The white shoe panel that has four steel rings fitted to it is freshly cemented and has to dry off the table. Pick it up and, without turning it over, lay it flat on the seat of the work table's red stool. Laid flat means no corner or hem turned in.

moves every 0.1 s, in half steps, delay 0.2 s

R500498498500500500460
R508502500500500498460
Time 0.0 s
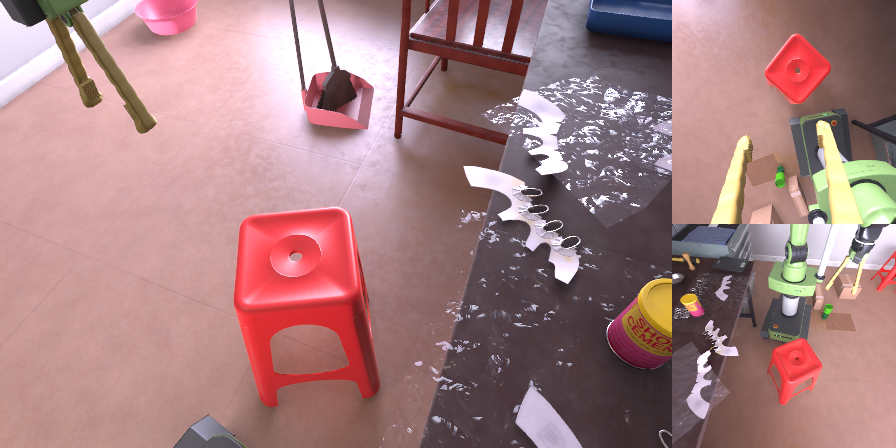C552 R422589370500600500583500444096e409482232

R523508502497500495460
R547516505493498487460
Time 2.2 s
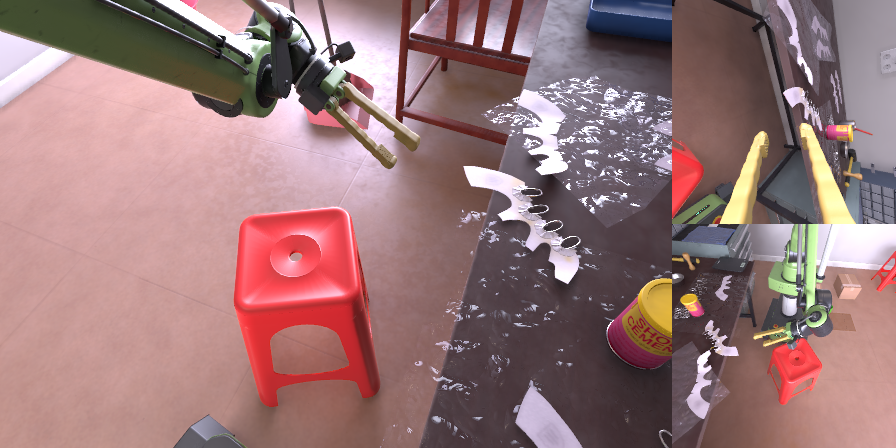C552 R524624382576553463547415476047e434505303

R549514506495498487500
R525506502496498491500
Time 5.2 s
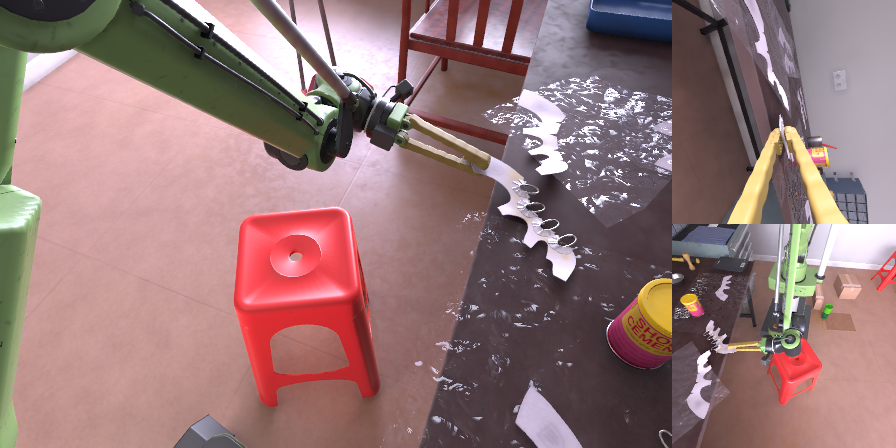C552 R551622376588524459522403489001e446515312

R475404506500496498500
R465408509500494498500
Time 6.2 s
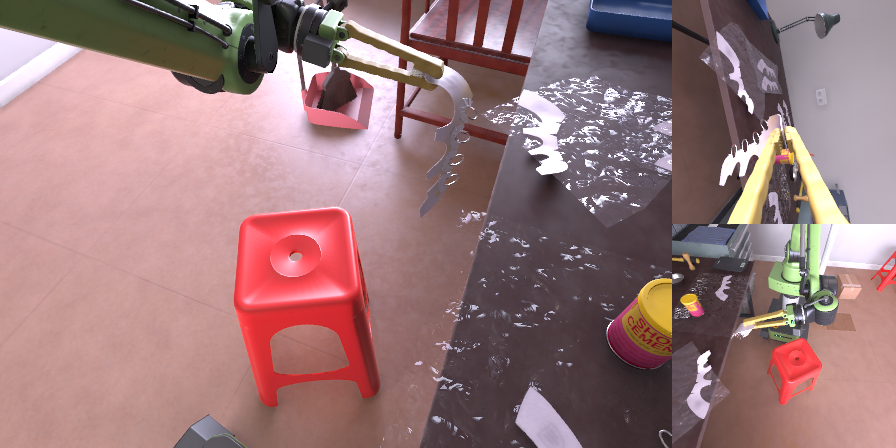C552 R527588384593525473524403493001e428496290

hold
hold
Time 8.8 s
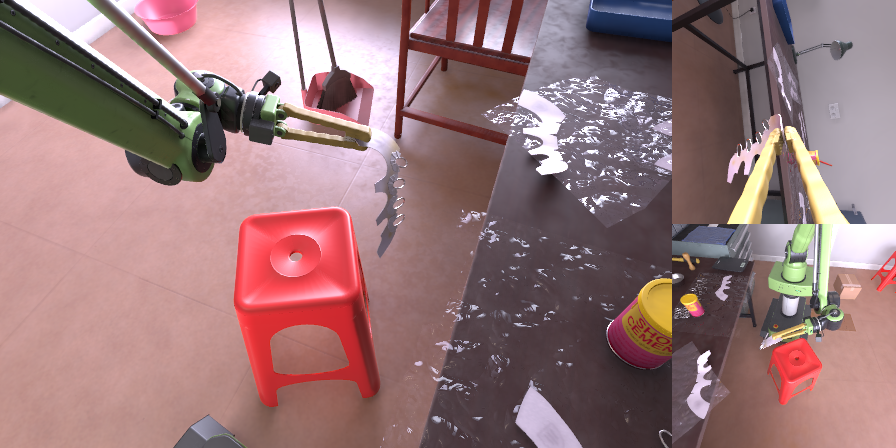C552 R501623387597523491523403497001e421506308

R432584509499490502500
R435578510501492504500
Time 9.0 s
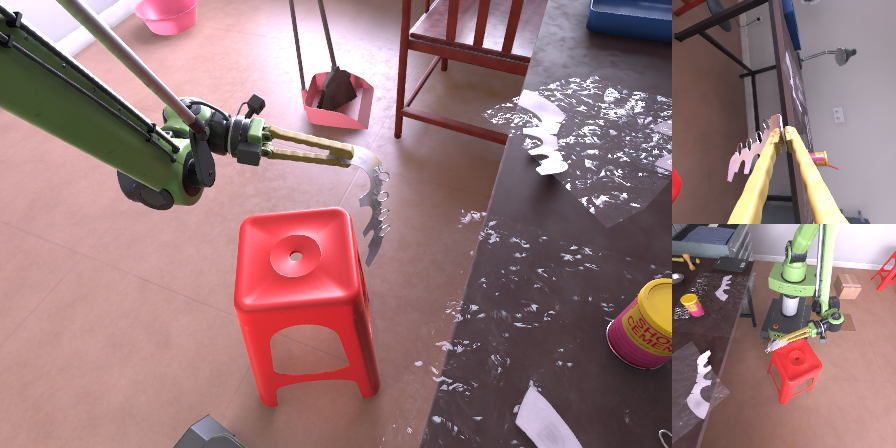C552 R494633388597523496523403499001e418511315

R437574512501492504500
R441566513501494504500
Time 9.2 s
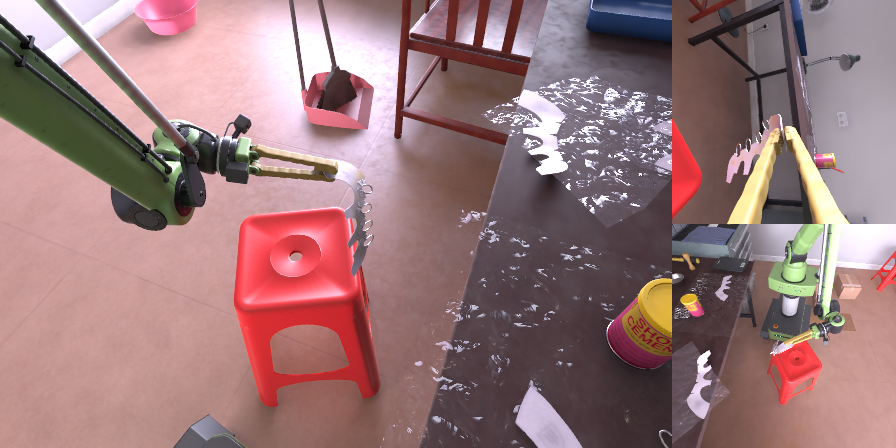C552 R487642389597523499523403499001e415516321

R440562517499496504500
R441556519
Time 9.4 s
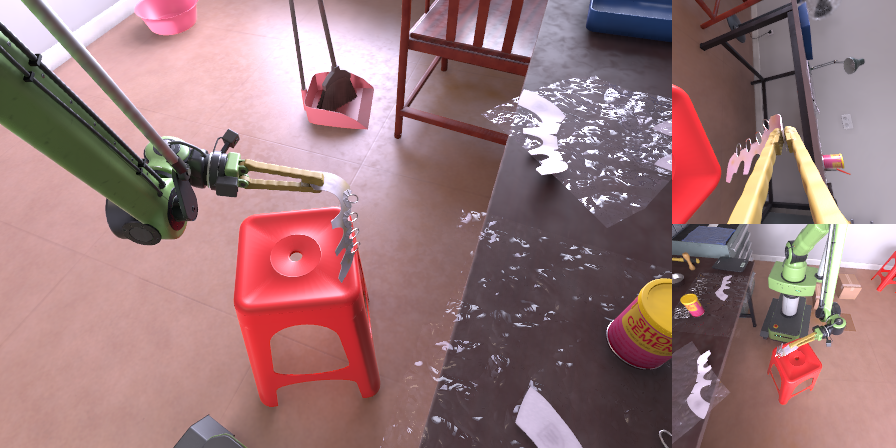C552 R480649391597524502524403500001e412522326

R441554521501500506500
R442558523502502510500
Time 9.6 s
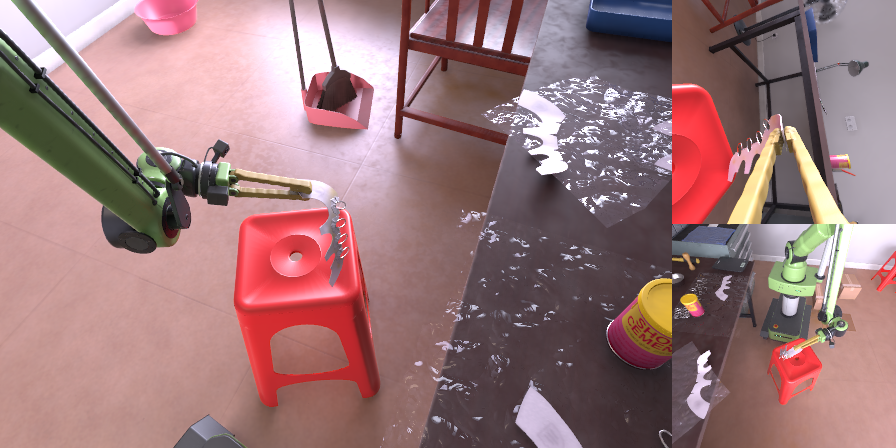C552 R474656393597525503525403500001e408527331

R443560520503502512500
R446562522503500514500
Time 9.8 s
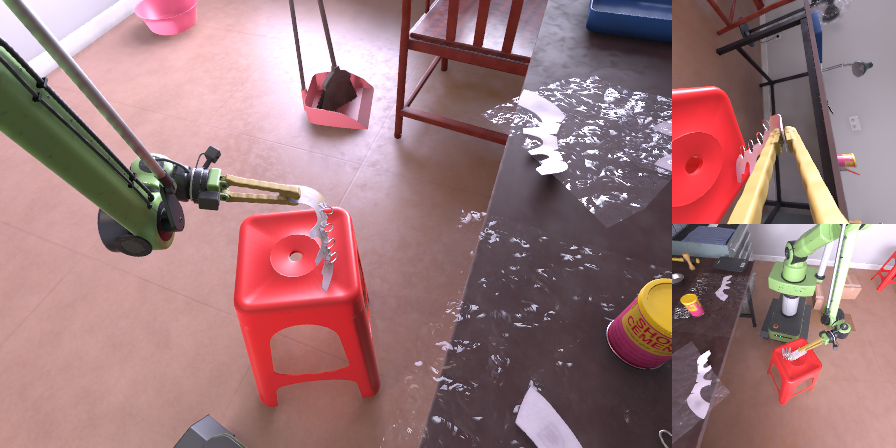C552 R468662395596528503528404499001e404531334

R449562519504500517500
R453564518505500519500
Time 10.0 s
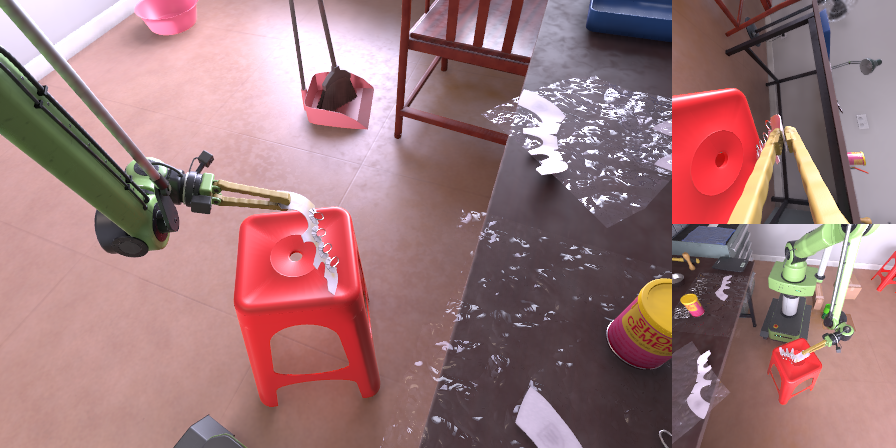C552 R462669397595532503532405498001e401535337

R458562515505502519500
R464556513504502517500
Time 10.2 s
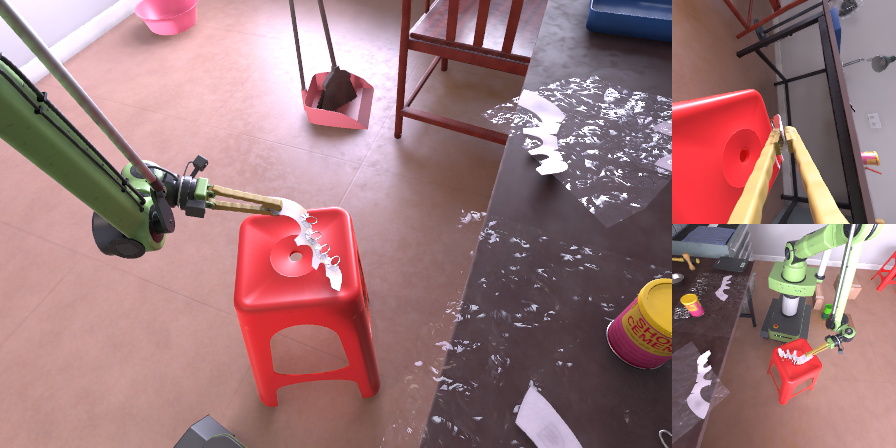C552 R457676400593538504538407496001e398538339

R471550509504500517500
R479544507504500516500
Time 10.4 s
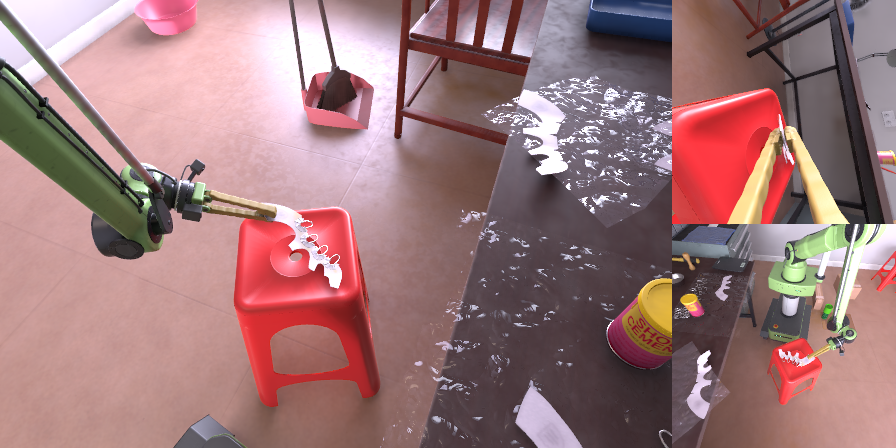C552 R453683401590543503543410494001e397541341

R483534506503500512500
R490518502502500508500
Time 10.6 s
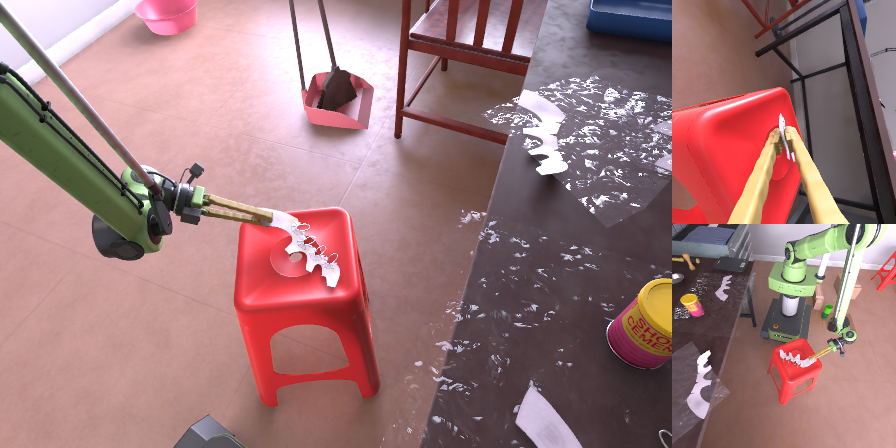C552 R450688402588548504548413493001e396543342

hold
hold
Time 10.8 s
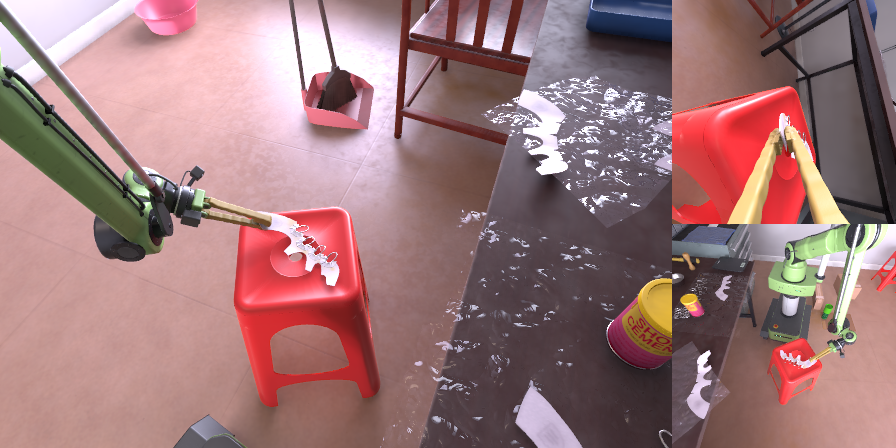C552 R449690402586550505550414492001e396544342

hold
R500508500500500500515
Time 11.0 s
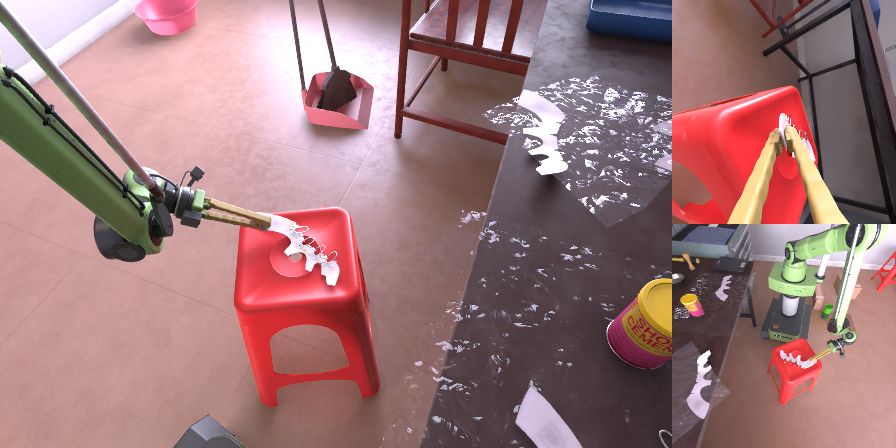C552 R449690402586551505551414492001e396544342

R498516500
R498512500
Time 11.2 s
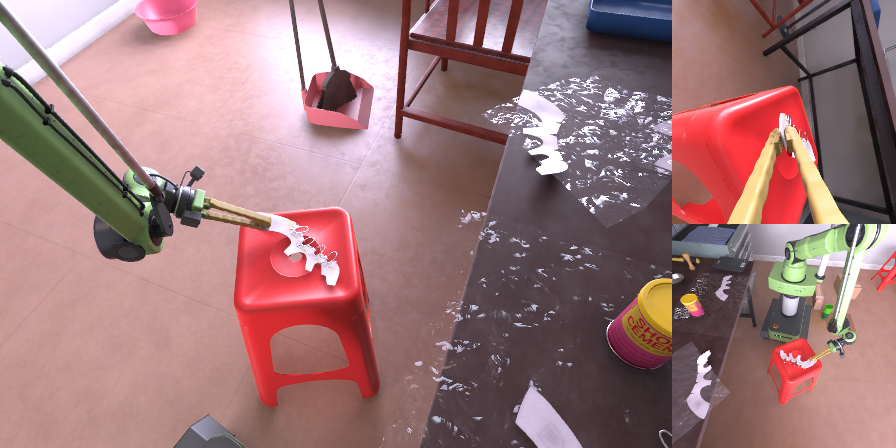C552 R449692403586551505551414492001e396544342

R496502499
R484498504
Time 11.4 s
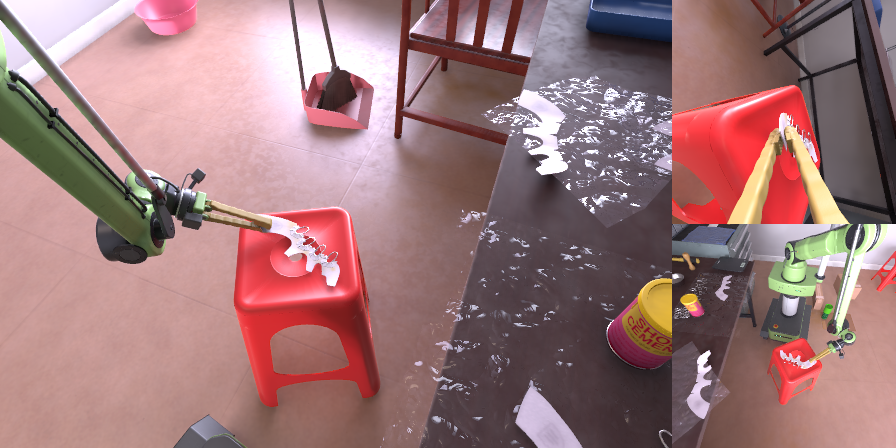C552 R449693403586551505551414492006e396546343

R469498510
R457498517
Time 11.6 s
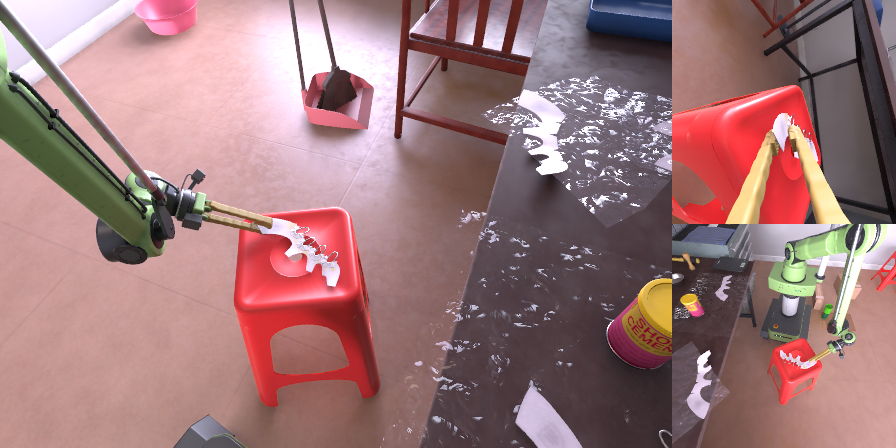C552 R448693403586551505551414492016e395546343

R450496521
R451486518
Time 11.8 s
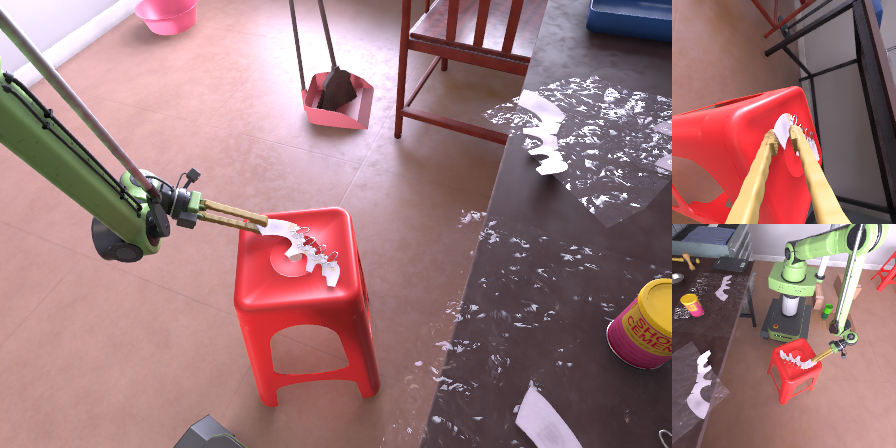C552 R443693405586551505551414492016e392546343

R454470516
R464444513
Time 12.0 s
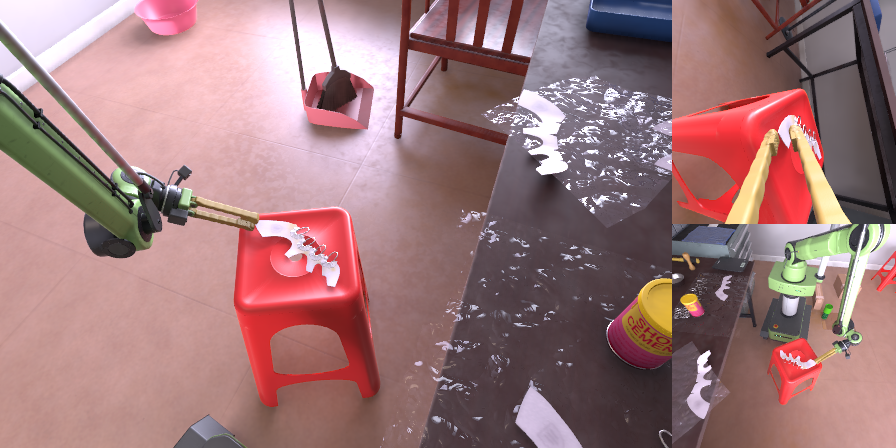C552 R438692407586551504551414492016e389546342

R473424509500500500540
R483414504500500500540
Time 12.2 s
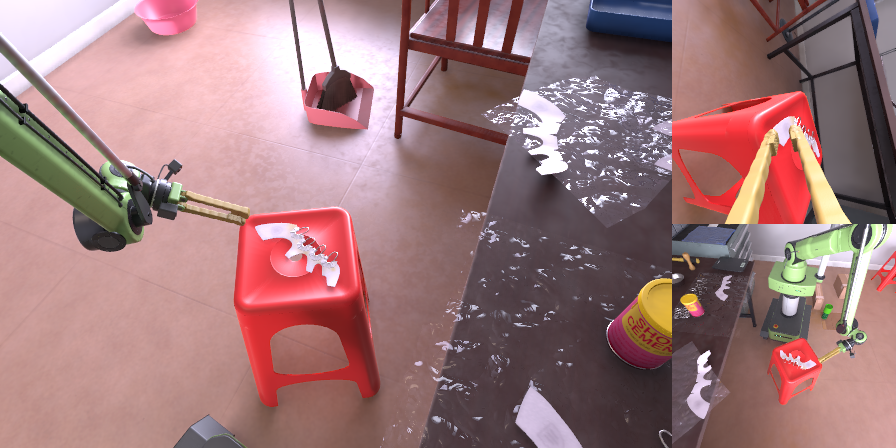C552 R434686409586551504551414492016e387543340

R489420505502500500540
R490438502502500500540
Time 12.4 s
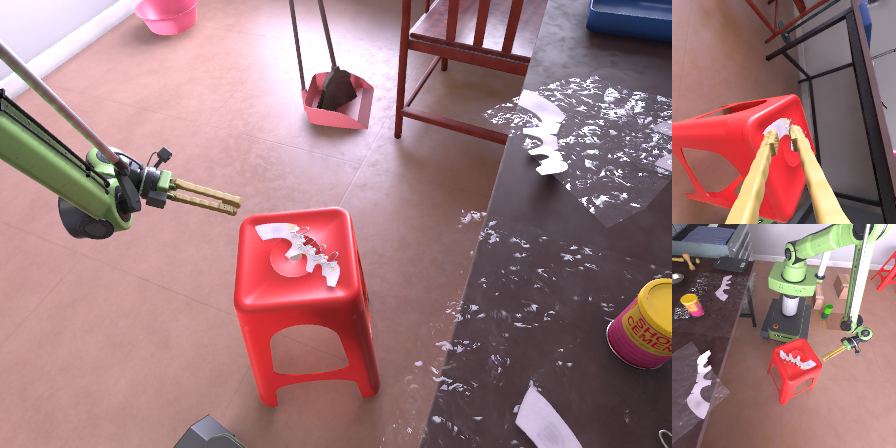C552 R432677409586551504551414492017e387536335

R494458501500498498540
R496478501500498498540
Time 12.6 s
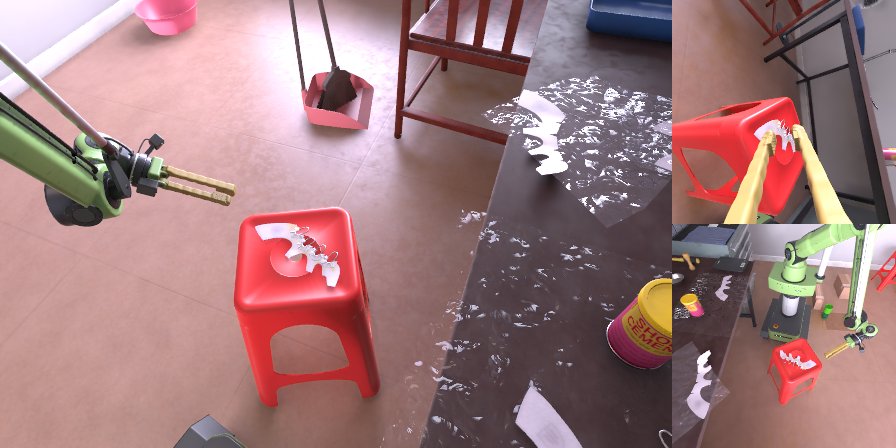C552 R431670410586551504551415492032e388530331

R498492500500500500540
R500500500500500500540
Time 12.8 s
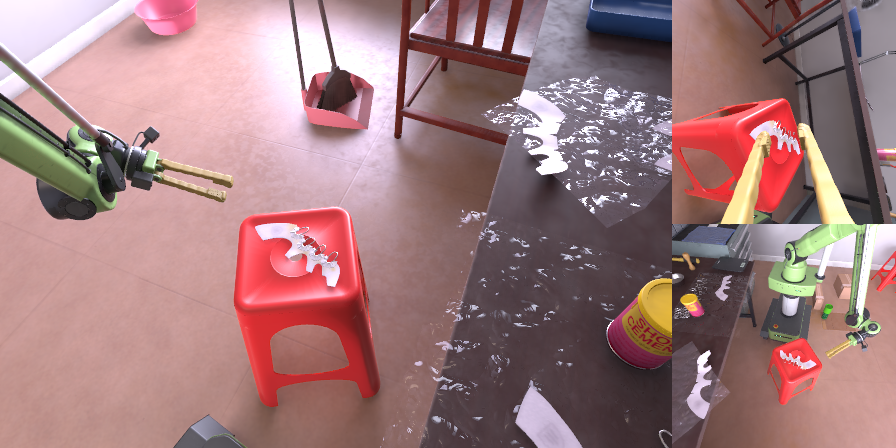C552 R430668410586551505551414493050e388529330

R500498498502500500537
hold
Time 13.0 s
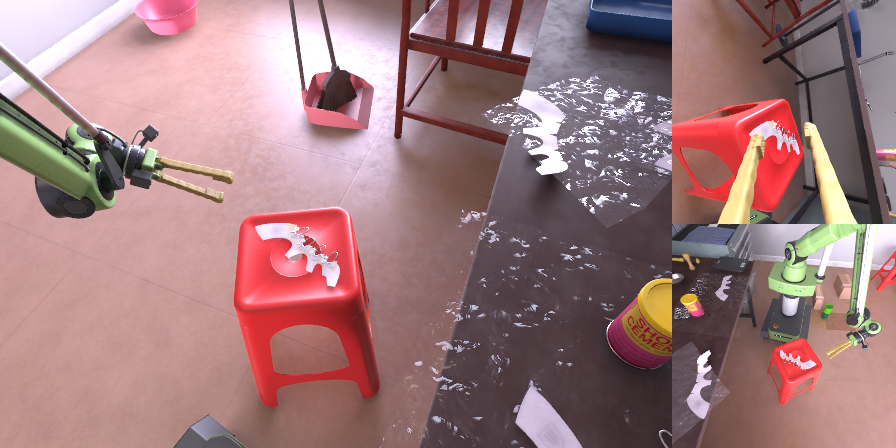C552 R431668410586551504551414492073e388529330

hold
hold
